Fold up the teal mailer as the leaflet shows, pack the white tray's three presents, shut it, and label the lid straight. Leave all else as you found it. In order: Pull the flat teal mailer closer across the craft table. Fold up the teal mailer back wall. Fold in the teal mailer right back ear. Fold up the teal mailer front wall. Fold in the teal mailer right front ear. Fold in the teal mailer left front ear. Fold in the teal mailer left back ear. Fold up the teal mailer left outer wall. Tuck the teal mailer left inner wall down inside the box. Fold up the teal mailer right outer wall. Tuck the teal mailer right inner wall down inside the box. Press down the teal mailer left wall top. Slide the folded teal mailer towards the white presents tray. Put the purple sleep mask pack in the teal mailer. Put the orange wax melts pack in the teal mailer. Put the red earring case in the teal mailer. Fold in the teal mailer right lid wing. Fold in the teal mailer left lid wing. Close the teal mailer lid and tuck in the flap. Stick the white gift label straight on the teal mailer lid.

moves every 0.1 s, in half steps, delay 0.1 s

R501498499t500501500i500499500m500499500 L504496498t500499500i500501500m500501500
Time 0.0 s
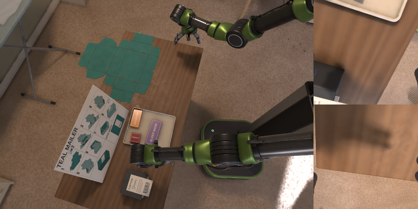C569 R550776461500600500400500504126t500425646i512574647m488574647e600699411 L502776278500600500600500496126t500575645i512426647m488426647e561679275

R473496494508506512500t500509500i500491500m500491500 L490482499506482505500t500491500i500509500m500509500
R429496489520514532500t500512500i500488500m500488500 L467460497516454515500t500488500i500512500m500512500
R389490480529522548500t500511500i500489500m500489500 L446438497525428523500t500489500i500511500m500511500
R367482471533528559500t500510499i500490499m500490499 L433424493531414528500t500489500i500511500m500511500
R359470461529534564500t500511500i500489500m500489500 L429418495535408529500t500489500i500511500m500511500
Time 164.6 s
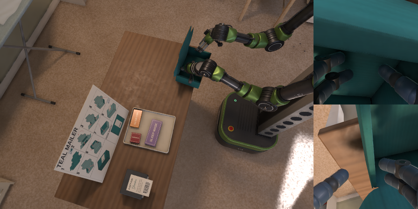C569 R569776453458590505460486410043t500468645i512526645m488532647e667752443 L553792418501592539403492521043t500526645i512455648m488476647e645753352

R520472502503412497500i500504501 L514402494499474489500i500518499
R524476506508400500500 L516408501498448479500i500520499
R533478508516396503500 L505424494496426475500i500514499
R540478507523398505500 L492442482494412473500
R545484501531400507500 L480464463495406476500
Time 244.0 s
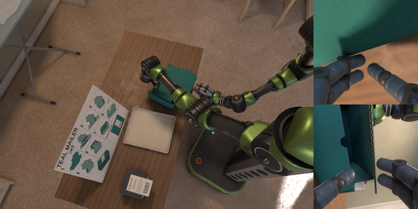C569 R559776379414490549509401494029t500477646i512523646m488523646e682731383 L500784402534587535420546462003t500511646i512491647m488491647e548716321

hold
Li500499500
R500498494t500504500i500496500m500497500
R491490483500500503500i500495500m500496500 Li500498501
R476482473i500496500
R463476472502500504500t500503499i500499500m500499500
R452476478t500507498i500496499m500496499
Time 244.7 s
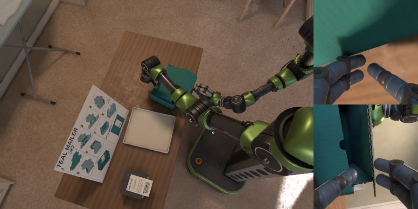C569 R557775377414489549510401495021t500480646i512518646m488519646e679732383 L500784402534587535420546462003t500511646i512491646m488491647e548716321

R447480495503500503500t500501500i500499500m500499500
R448484510503500503500t500498501
R461488513m500500501
hold
Ri500501500
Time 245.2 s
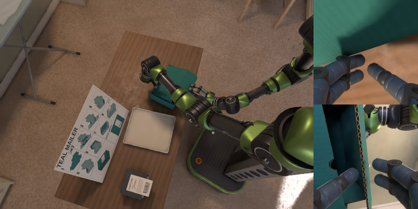C569 R548771377414486549512401493019t500481646i512517646m488518646e675734378 L500784402534587535420546462003t500511646i512490646m488491647e548716321

hold
R501500499
hold
Rt500505500i500496500m500496500
Rm500495500
Rt500506500i500496500m500495500
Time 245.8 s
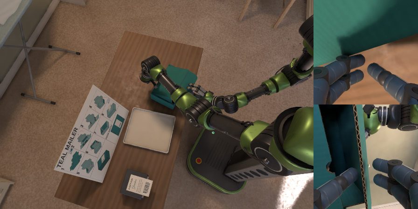C569 R547771377414486549512401493014t500484646i512516646m488515647e675734377 L500784402534587535420546462003t500511646i512490646m488491647e548716321

Rt500506500i500495500m500495500
Rt500506500m500495500
Rt500506500i500495500m500494500 Li500500501
Rt500506500i500495500m500494500
Rt500501499i500495500m500494499
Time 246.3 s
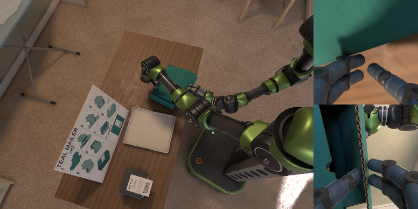C569 R547771377414486549512401493001t500492646i512510647m488509647e675734377 L500784402534587535420546462003t500511646i512490647m488491647e548716321

Rt500502499i500499500m500498499
Rt500508496i500496498m500494497
Rt500514494i500493497m500491496
Rt500517491i500490495m500488494
Rt500516492 Li500500499
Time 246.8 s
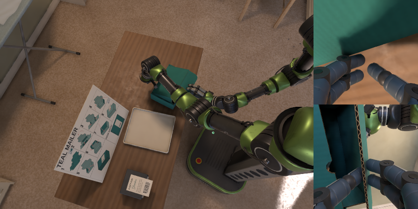C569 R547771377414486549512401493000t500493645i512508646m488508647e675734377 L500784402534587535420546462003t500511646i512490647m488491647e548716321

Ri500490495m500487494
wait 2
R500498497500500503500
R493488502506500511500
R483478506511500521500
R474472514514500523500
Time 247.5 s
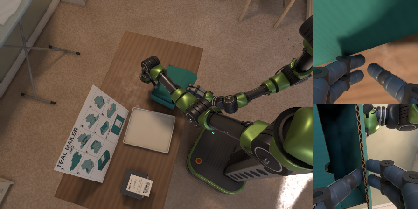C569 R547770378415481549516402491000t500493645i512508646m488508647e674735377 L500784402534587535420546462003t500511646i512491646m488491647e548716321

R467472516511500521500
R461476519505500510500
R460480520500500500500
R457486523494500486500
R459490522489500479500 Li500498501
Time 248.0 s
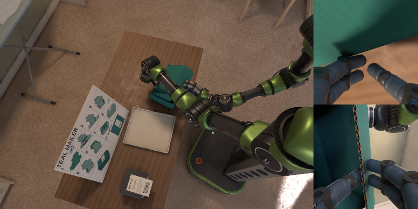C569 R540765382416474548522403487000t500493645i512509646m488508647e670736373 L500784402534587535420546462002t500511646i512492646m488491647e548716321

R470496516489500479500
Li500497502
R492502503 Li500496502
Li500494502
hold
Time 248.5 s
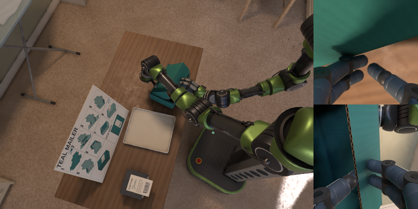C569 R536764384415482549515402491000t500492646i512509646m488509647e669737371 L499784402533587536420546462001t500511646i512494646m488491647e548716322

Li500493502
Rt500512494i500491497m500489496 Li500492503
R500500500499500499500t500504498i500497499m500496499
R500496500500498500500t500499500i500501500m500501500 Li500491503
R500498500t500498500i500502500m500502500
R496504502t500497500i500504500m500504500 Li500492502
R496508502497500494500t500496500i500504500m500504500 L506502497
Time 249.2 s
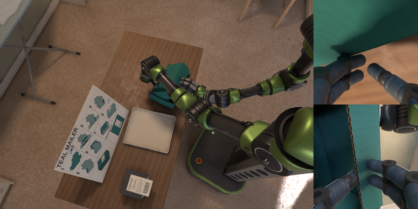C569 R536764384414482548516402491004t500490646i512512646m488512647e670737371 L499784402534587535420546462003t500511646i512491647m488491647e548716321

R496512502494500492500t500487499i500513500m500512500
R497510500491500483500t500486499i500516500m500515499
R497510500488500478500i500516500m500514499
R500508500481500467500t500495500i500512500m500509499
R503508497477500457500m500504500
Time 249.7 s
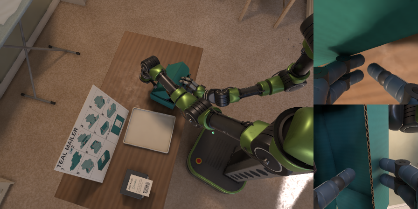C569 R536766384413491549508400495037t500475645i512530646m488529646e669737370 L499784401534587535420546462004t500511646i512490647m488491647e548716321

R504506496471500449500i500502500m500500501
R507504493468500444500i500499501m500497501 Li500495501
R508504491466498439500i500497501m500494501 Li500496501
R511504488466498439500i500495501m500492500
R512510487469498445500i500494500m500490500
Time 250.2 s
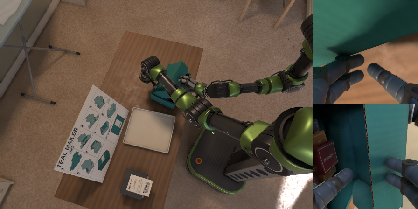C569 R537768384417529548475404514042t500475646i512534647m488534647e664738368 L500784402534587535420546462004t500511646i512489647m488491647e548716321

R513516485474498455500i500493500m500490499
R516528485480498466500i500493500m500492500 Li500497501
R516536485486498477500i500493500m500497500
R518544486
R516548488m500501500 Li500498501
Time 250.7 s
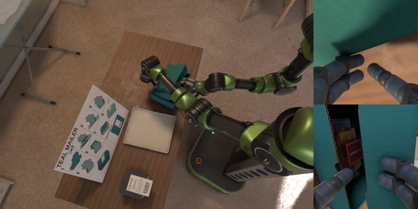C569 R540773382427555541452416527032t500475646i512526646m488522647e658739367 L500784402534587535420546462004t500511646i512489647m488491647e548716321

R515550489
R514548491m500501500
R511534494i500501501
Ri500502501 Li500499501
R503506497499500499500i500503501
